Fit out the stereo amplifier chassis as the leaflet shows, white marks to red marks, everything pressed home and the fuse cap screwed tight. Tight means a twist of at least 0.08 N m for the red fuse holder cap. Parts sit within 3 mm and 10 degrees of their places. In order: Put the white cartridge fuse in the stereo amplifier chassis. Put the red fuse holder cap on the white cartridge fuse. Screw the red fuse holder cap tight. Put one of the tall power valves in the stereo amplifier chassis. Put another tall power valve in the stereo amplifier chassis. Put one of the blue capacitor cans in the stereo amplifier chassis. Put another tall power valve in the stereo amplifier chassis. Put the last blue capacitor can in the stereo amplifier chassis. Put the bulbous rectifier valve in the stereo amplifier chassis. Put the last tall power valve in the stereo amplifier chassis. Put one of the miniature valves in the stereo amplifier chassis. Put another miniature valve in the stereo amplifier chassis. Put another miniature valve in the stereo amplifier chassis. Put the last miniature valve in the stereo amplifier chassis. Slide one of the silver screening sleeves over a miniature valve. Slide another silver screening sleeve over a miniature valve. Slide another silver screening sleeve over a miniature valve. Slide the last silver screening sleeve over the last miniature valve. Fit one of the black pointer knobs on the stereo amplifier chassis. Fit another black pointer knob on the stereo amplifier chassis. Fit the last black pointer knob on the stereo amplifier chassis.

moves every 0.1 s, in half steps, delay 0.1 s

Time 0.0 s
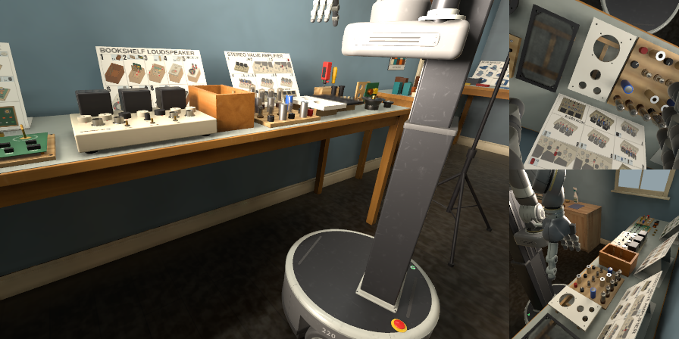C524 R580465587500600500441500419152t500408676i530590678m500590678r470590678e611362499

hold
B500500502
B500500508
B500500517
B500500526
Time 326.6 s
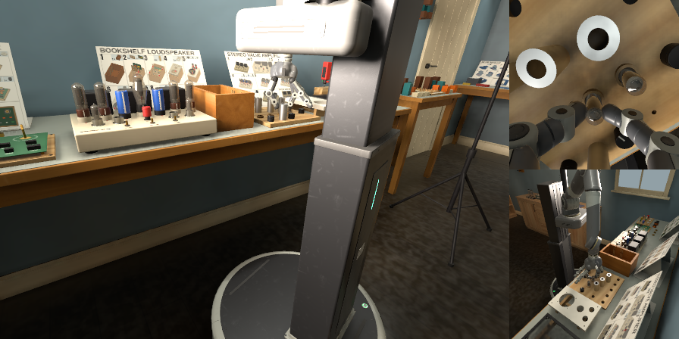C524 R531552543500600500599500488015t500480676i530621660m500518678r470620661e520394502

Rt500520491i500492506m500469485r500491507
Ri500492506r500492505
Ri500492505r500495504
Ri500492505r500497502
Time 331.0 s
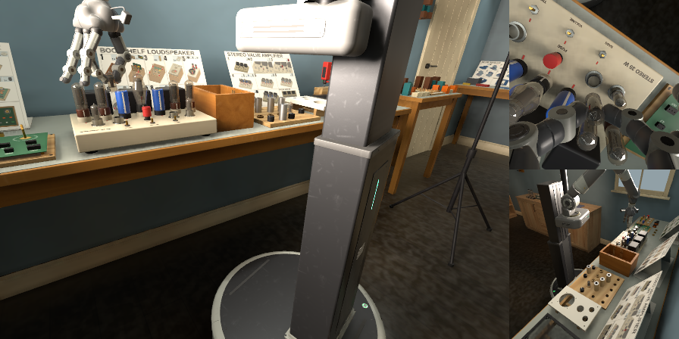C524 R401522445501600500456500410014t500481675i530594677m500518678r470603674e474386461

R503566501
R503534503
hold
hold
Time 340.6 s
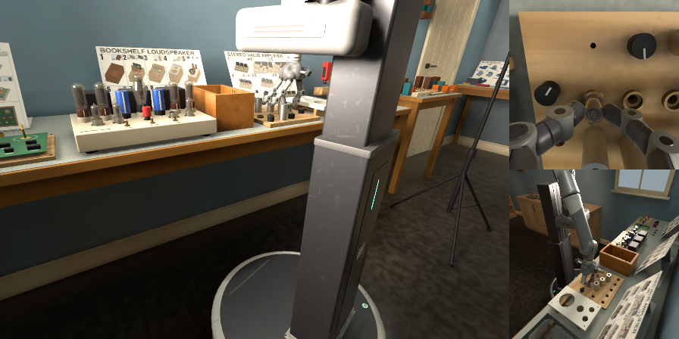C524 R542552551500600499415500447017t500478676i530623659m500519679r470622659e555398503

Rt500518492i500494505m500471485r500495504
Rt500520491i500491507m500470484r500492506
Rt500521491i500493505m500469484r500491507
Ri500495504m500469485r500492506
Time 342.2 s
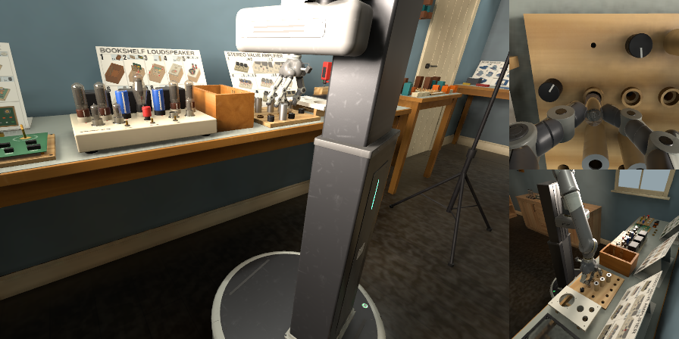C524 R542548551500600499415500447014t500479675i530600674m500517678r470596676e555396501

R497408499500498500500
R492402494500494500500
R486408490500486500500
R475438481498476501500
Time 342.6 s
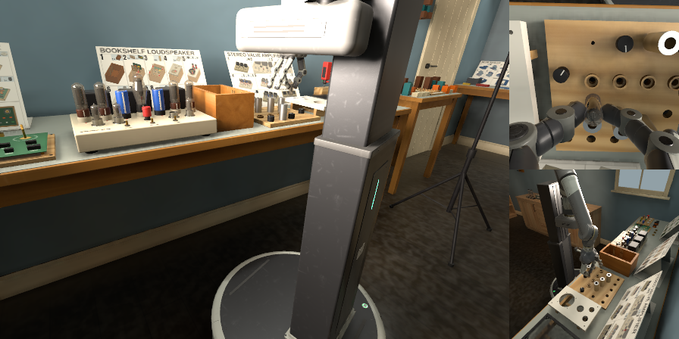C524 R541528550501600501417501444014t500479675i530600674m500517678r470595677e555384490

R461472470498468501500e500480473
R450488463498464501500
R440488456498464501500
R428486447500466500500
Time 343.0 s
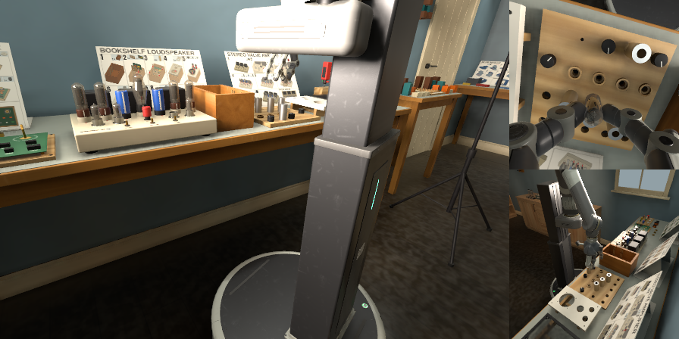C524 R532521543500600500433500426014t500479675i530600674m500517678r470595677e554378483

R419486438500470500500
R417484436498478501500
R417484436498484501500
R417484436498488501500
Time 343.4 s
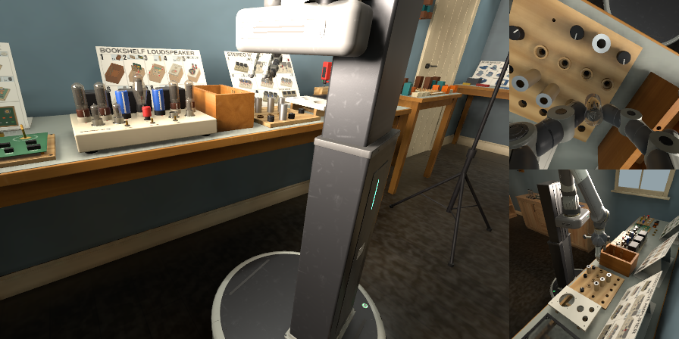C524 R515518530501600500449500414014t500479675i530600674m500517678r470595677e546373477

R415484437499492503500
R415484437
R417486436500498500500
R417486436
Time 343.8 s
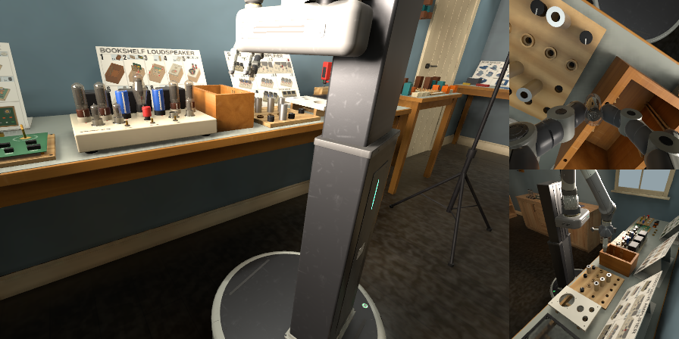C524 R496515515500600500454500411014t500479675i530600674m500517678r470595677e538368470

R415484437
R417484436
R417484436
R417484438
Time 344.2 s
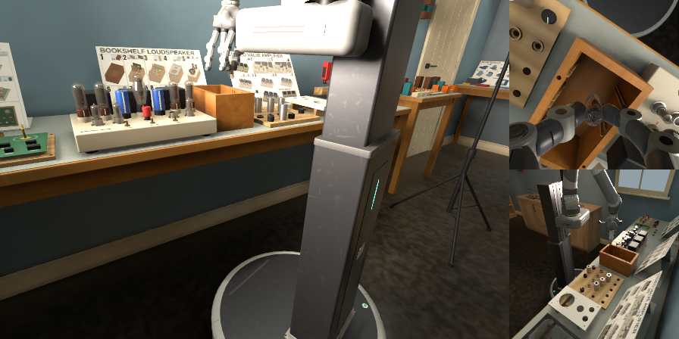C524 R478511501501600501454501411014t500479675i530600674m500517678r470595677e529366465

R417484438
R417486436
R416486435
R417486436
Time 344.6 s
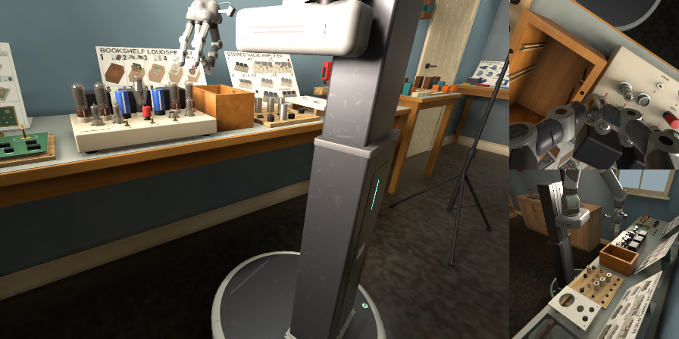C524 R460508487501600500454501411014t500479675i530600674m500517678r470595677e521365461

R417486438
R417492438
R422506441
R445544459
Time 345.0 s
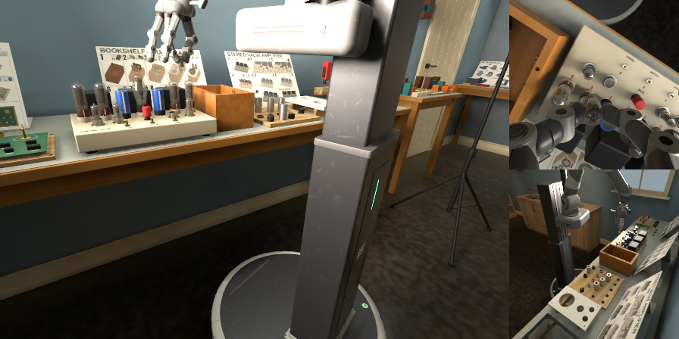C524 R441506473501600500454501411014t500479675i530600674m500517678r470595677e512367462

R470582480e440542549
R489600493499500503500
R499600498
R502582499
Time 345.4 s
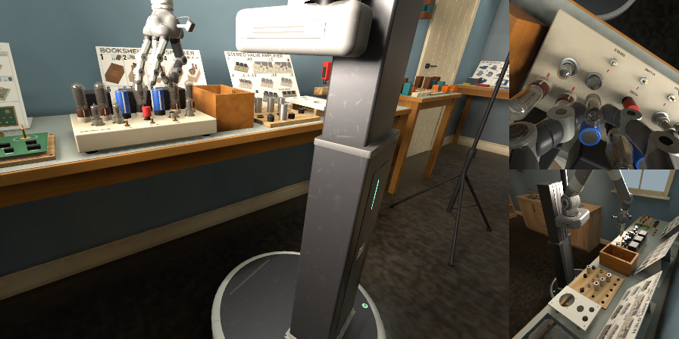C524 R435523468501600500454500411014t500479675i530600674m500517678r470595677e498376470

R503558501
R503530501
R503510501
hold
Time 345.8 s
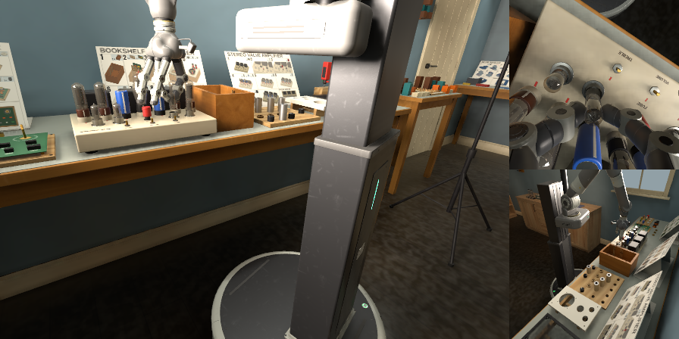C524 R435534468501600499454500411014t500479675i530600674m500517678r470595677e489383474

hold
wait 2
R500504500498500501500
R501510502494500502500
R501512502
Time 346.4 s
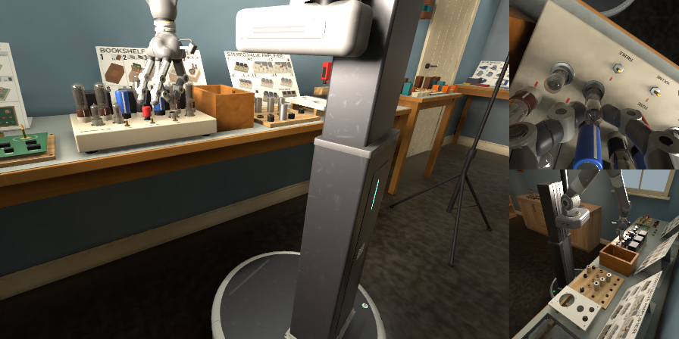C524 R435535468500600499454499411014t500479675i530600674m500517678r470595677e489383474

R500512500
R499508498
R502508499
R503508501
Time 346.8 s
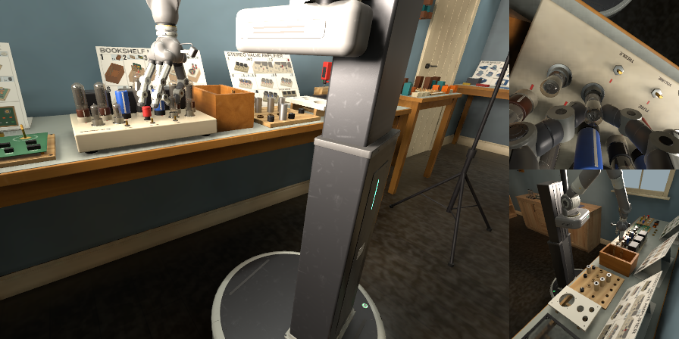C524 R435537468499600497454497411014t500479675i530600674m500517678r470595677e489385477

R500508500
hold
hold
hold
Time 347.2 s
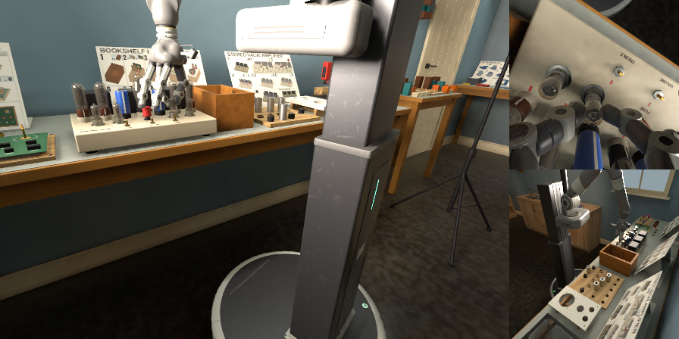C524 R436538468499600497454497411014t500480675i530600674m500517678r470595677e488385477

R500510500
R500516500
R500520500
R500524500
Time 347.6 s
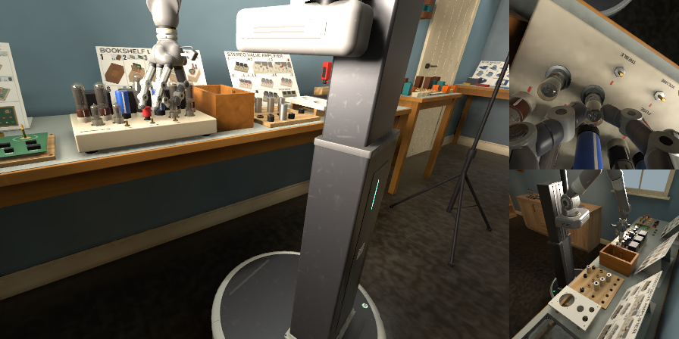C524 R436539468499600497454497411014t500480675i530600674m500517678r470595677e487386477

hold
hold
R500508500
R500500500
R500498500
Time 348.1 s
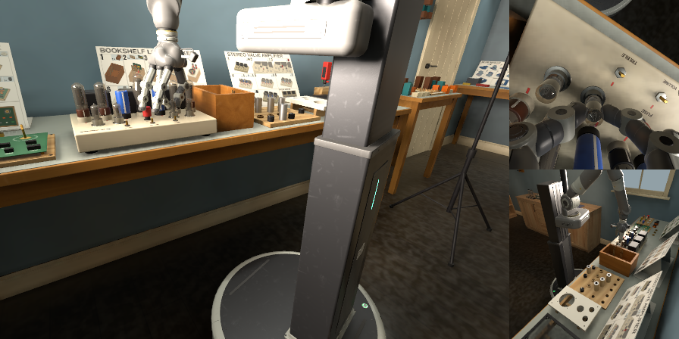C524 R436540468499600497454497411014t500480675i530600674m500517678r470595677e487386477

R500496500
R500494500
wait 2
R501498502t500515494i500499500m500476489
R501500502t500505498m500491497
Rt500499500i500501500m500501500
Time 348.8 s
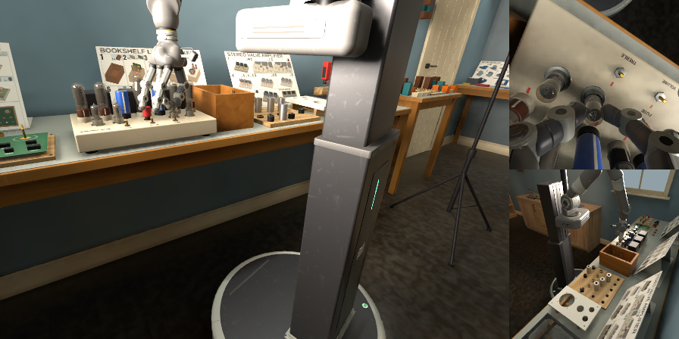C524 R436540468499600497454497411015t500480675i530599675m500518678r470595677e487386477

Rt500498500i500501500m500502500
R500498500t500497500m500503500
R500492500t500496500m500503500
R500470500t500487500i500512493m500513499r500515492
R500442500t500482501i500513491m500518500r500519489
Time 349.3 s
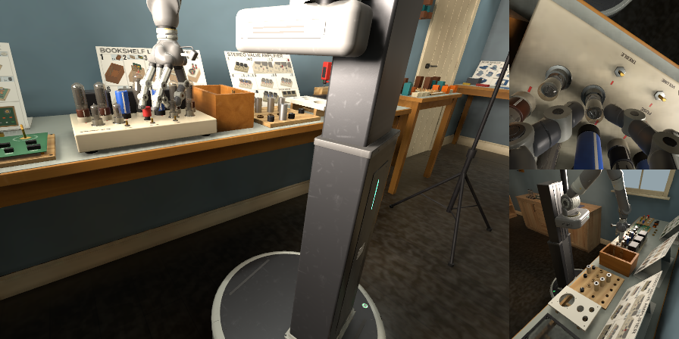C524 R436538468500600497454497411023t500476675i530600675m500522678r470595676e487386477

R500414500t500485501i500513492m500515500r500519489
R500398500t500491500i500510493r500516489
R505392503i500512490r500512490
R513398508r500508493
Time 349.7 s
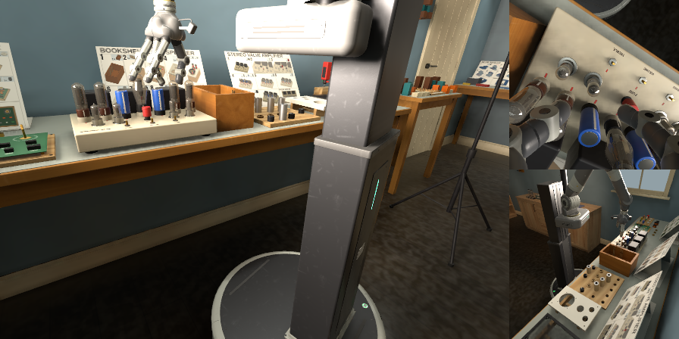C524 R436519469499600498454497411054t500460676i530617664m500538678r470618663e499376472

R541430529497502499500i500505496r500505495
R568468549i500503497
R585498561497502499500
R590512564499504498500i500505496
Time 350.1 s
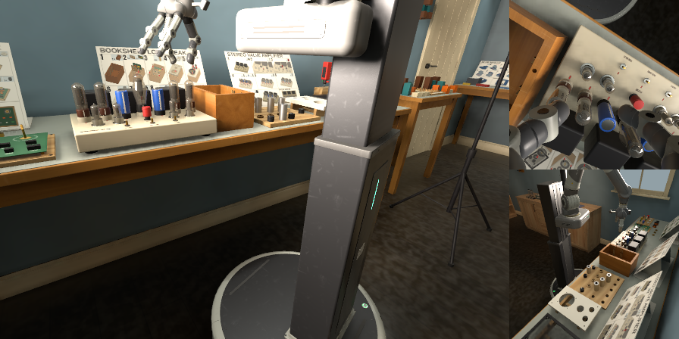C524 R446506476499600497453497412055t500460676i530619662m500538678r470624657e514367464

R590518564i500507494r500501500e542496507
R590516564
R590516566499502498500
R590516564499504498500
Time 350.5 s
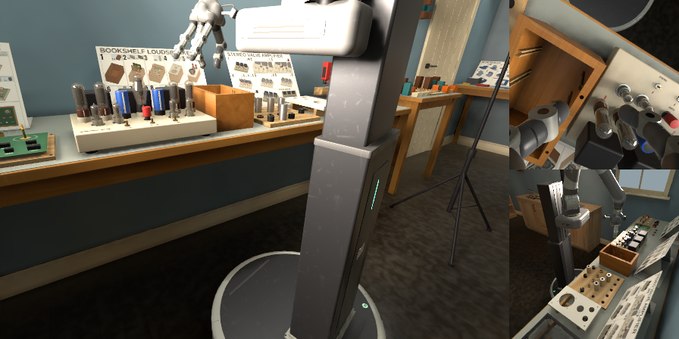C524 R466510491499600497452497412055t500460676i530624658m500538678r470625656e524366465

R589518562
R590518564502502499500
R588516564502504499500
R588516564
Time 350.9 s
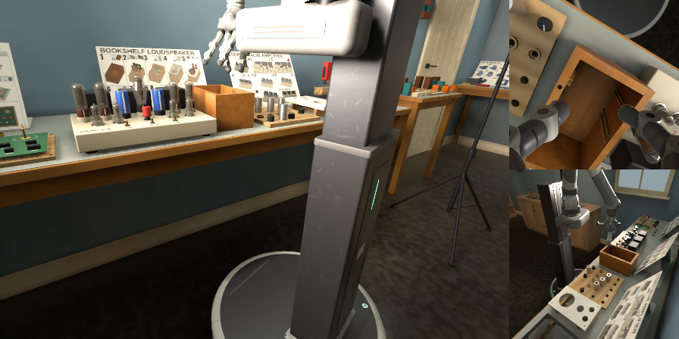C524 R486514505499600496450496413055t500460676i530625657m500538678r470625657e533367468

R589516562
R592518559501502497500
R599518546503504497500
R604518530
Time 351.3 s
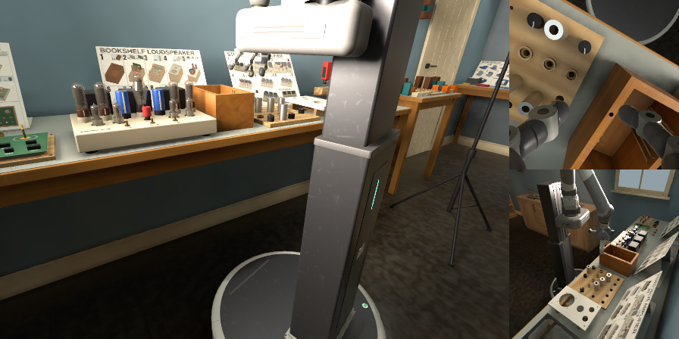C524 R506517519499600496449497414055t500460676i530625657m500538678r470625657e541370473

R606520508504502499500
R599530495504502499500
R572558494504502499500
R539584496
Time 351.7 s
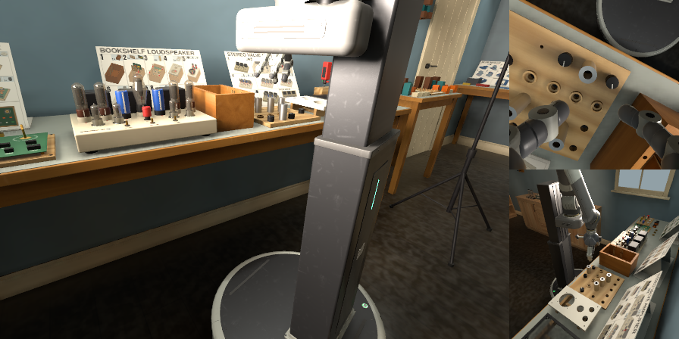C524 R528524521500600499447499415055t500460676i530625657m500538678r470625657e550371473

R514584498
R502562499
R497532499
hold
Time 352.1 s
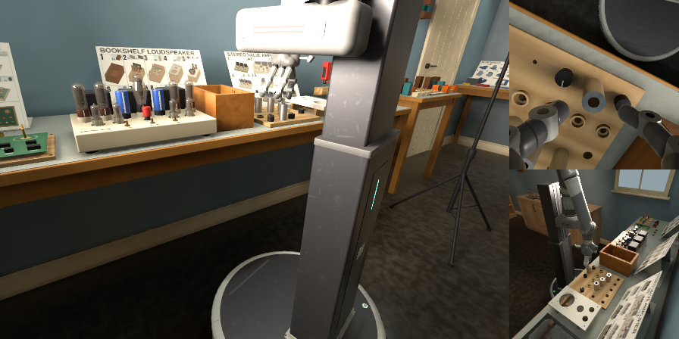C524 R531540520500600499447499415055t500460676i530625657m500538678r470625657e551379485

R498500501502500499500
hold
hold
R499510498t500504500m500496500
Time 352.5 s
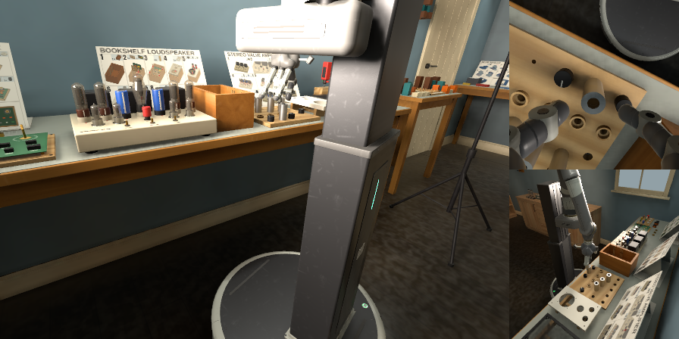C524 R531540520500600500447500415055t500460676i530625657m500538678r470625657e550380486

R501522497t500505500m500495500
R500528500m500495500
R500528500t500501500m500499500
R500522500t500506499i500499501m500491498r500499501
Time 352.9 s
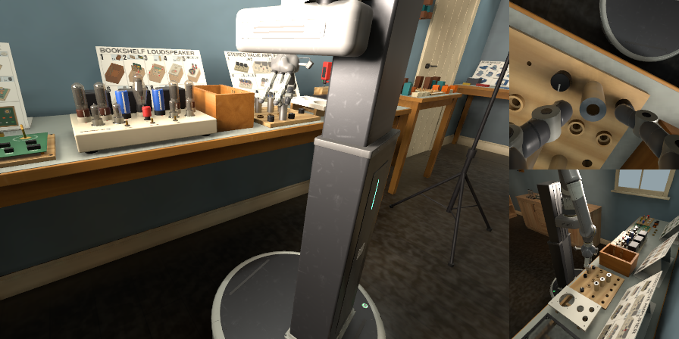C524 R531545520500600500447500415047t500463676i530625657m500534678r470625657e549382490

R500514500t500503500i500499500m500498500r500499500
R500506500t500506499i500498501m500491498r500499501
Rt500500501i500501499m500502501r500501499
Ri500505496r500504496
